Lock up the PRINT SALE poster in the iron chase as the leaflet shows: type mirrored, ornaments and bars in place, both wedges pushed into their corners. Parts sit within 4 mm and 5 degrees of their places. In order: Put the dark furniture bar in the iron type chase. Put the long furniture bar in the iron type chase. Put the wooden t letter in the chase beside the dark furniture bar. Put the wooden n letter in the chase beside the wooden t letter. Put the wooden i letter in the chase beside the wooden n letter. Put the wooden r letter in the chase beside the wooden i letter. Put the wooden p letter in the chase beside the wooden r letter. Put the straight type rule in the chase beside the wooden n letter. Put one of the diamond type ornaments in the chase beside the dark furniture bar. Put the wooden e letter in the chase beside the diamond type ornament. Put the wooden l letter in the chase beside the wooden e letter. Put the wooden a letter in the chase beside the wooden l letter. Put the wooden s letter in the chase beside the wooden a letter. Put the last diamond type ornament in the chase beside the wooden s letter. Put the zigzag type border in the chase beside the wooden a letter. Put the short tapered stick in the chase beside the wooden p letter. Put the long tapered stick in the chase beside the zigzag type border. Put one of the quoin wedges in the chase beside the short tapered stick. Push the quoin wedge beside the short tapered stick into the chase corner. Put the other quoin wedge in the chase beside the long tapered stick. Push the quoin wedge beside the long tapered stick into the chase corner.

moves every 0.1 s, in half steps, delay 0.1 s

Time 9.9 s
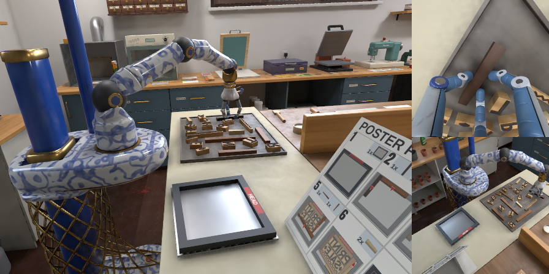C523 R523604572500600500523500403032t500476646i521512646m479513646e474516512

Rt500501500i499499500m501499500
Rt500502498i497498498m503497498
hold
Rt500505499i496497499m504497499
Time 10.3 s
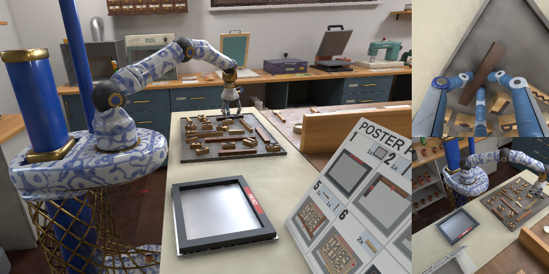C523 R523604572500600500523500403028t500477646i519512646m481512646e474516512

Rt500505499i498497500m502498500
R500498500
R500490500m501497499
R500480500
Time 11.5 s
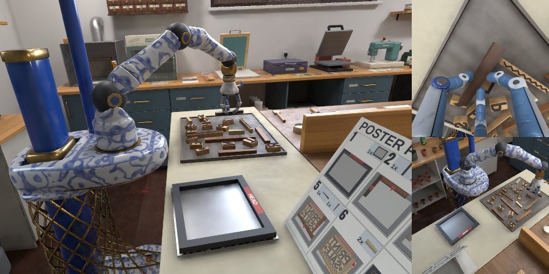C523 R521594558501600501523500403027t500478647i518511646m482511646e470497500

R479494366498502502500
R479496366e479440422
R481498365
R481498365
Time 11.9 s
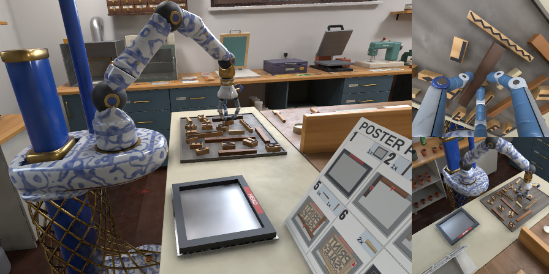C523 R517593530501600501522500403026t500478647i518511646m482511646e465483483

R479498366498502502500
R479498366
R481498365
R481498365
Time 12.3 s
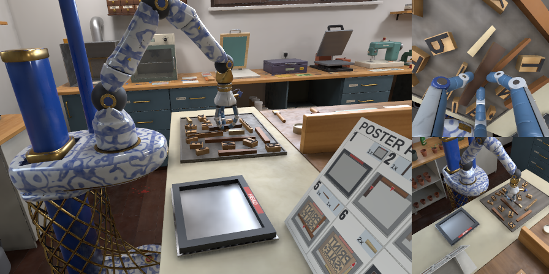C523 R512593501501600500521500402026t500478647i518511646m482511646e458475470

R481498367500502502500m500497500
R481496367
R479498366498502500500
R479498366
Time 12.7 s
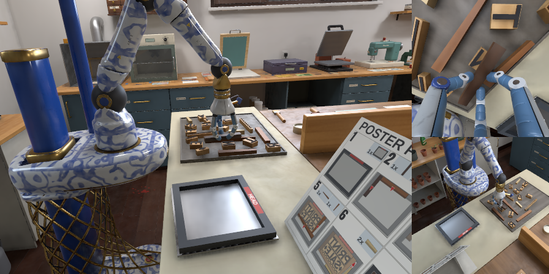C523 R509592472500600501520501402027t500478647i518511646m482511646e452471459

R479498368498502502500e482494452
R481498367
R481498365
R481498367498502500500
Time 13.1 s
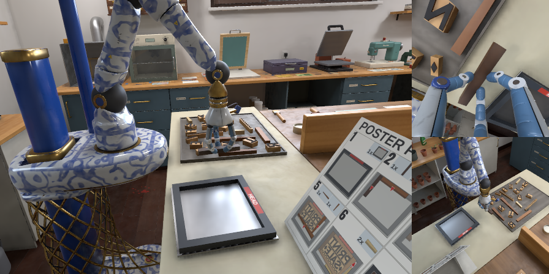C523 R504592444500600501519501402027t500478647i518511646m482511646e448471449

R480500373
R481502381
R485506401
R490508425498502500500
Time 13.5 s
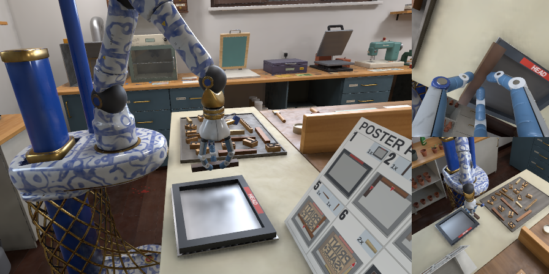C523 R500592418500600501519501402027t500478647i518511646m482511646e448473440

R493512453
R497514474
R499510490
hold
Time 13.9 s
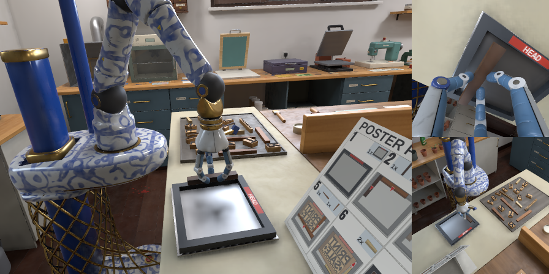C523 R499595408500600501518501402027t500478647i518511646m482511646e450474437

R500500500
hold
hold
R506506499
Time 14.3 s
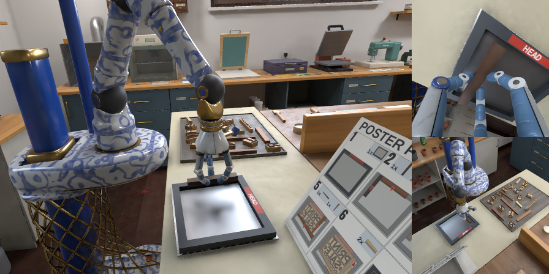C523 R499595408500600500518500402027t500478647i518511646m482511646e450474437

R510514499
R510522499
R508526499
R504528500
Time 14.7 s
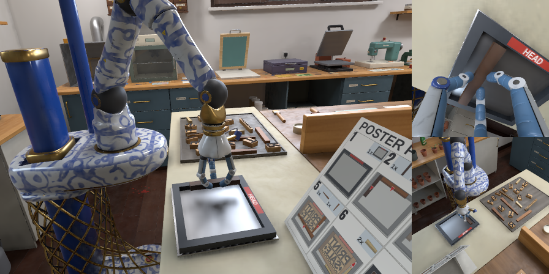C523 R501600408500600500518500402027t500478647i518511646m482511646e454477435

R502528500
R502520500
R502512500t500503499i500498499
Rt500501500i500499500m500499500
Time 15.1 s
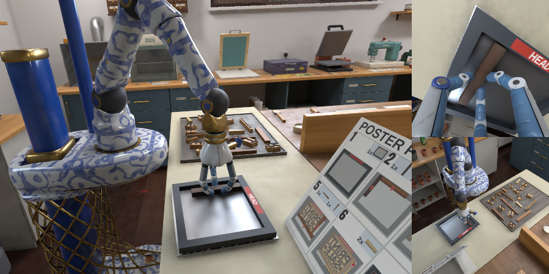C523 R502604408500600500518500402027t500477647i518511646m482511646e456479433

Rt500499500i501500500m499500500
Rt500499500i501501500m499501500
Rt500498500i502501500m498501500
Rt500498500i503501500m497501500
Rt500496500i504502500m496502500
Rt500497500i504502500m496502500
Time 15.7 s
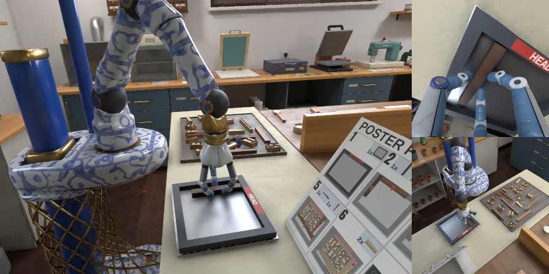C523 R502604408500600500518500402032t500474647i520512646m480512646e456479433

hold
hold
Rm499500500
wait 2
R500498498512500503500
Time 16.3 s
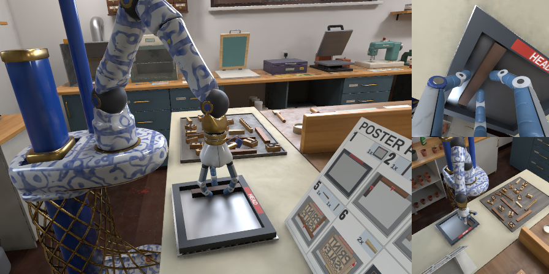C523 R502604408500600500518500402039t500472647i523514646m476514647e456479433

R502498496525500505500e492518451
R503498492535500506500
R501496492539500506500
R501496494537500506500
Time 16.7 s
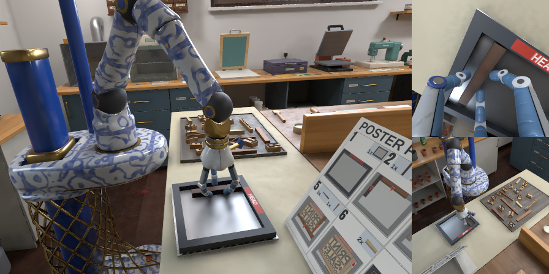C523 R502604407496598519517519403039t500472647i524514646m476514647e455484422

R502498496533500504500
R502500500520500502500
R499500508
R496498517
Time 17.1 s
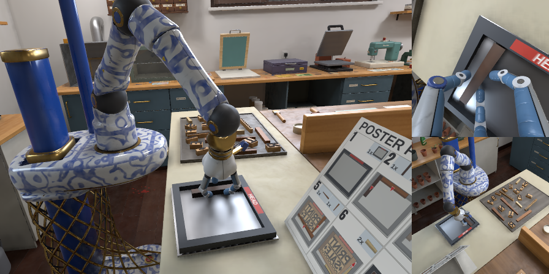C523 R502603408494593537517538409039t500472647i524514646m476514647e456489416

R496500523
R496500523
R496500521
R497500512
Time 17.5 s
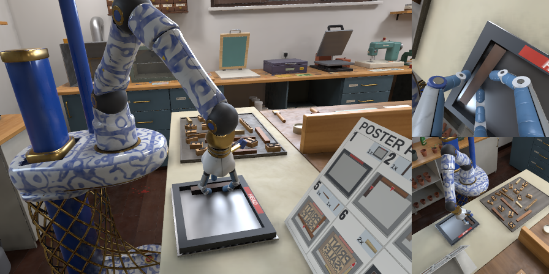C523 R502603412494593537517537409039t500472647i524514646m476514647e456487418

R499498506
R500496498
R501494492
hold
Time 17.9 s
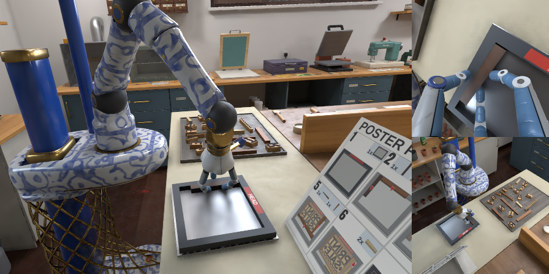C523 R501603413494593537517537409039t500472647i524514646m476514647e455487418

hold
hold
hold
R500492500
R500482500
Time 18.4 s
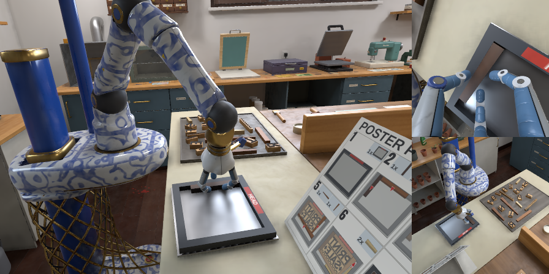C523 R501602412494593537517538409039t500472647i524514646m476514647e455486418

R500472500
R500468502t500498499i502501500m498501500
R507472511498494500500
R515478526498488496500t500499500
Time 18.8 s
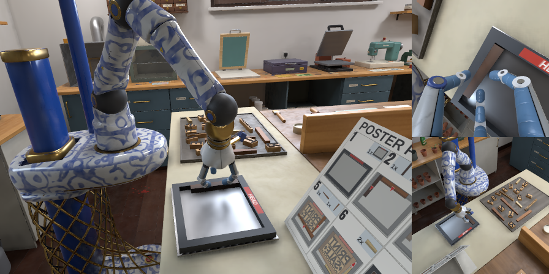C523 R502596412494593537517537409041t500471647i524515646m475514647e453484421

R525484545497482492500
R533486565495474491500
R546490585492466487500
R556492602492460485500
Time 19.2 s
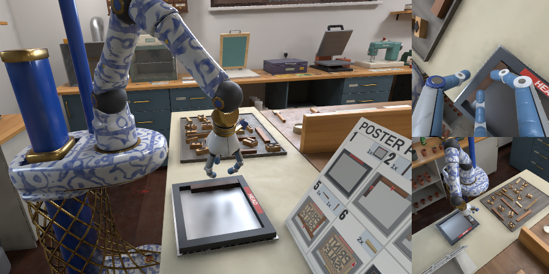C523 R508593423494594532534532412043t500471647i525515646m474515647e455481428

R558494608492456483500
R559496610490454485500
R559496610490454485500
R559496610490454487500e533510539
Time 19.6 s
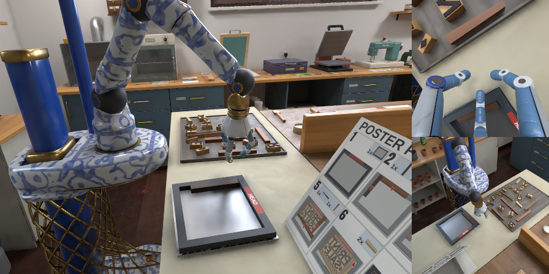C523 R520592447495597524564521426043t500471647i525515646m474515647e461480438

R559498610490454487500
R558498608490456487500
R559496610491456489500
R559496610491454491500
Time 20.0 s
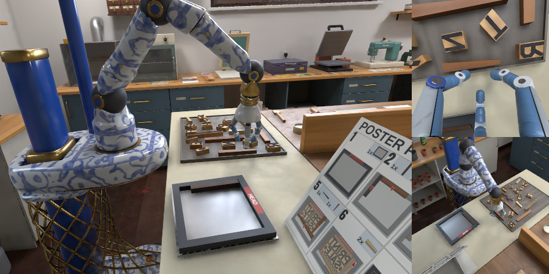C523 R532592470497599515587510451043t500471647i525515646m474515647e470485448

R556498608489454491500
R556498608489454491500
R556498604489456493500
R551502597491458495500
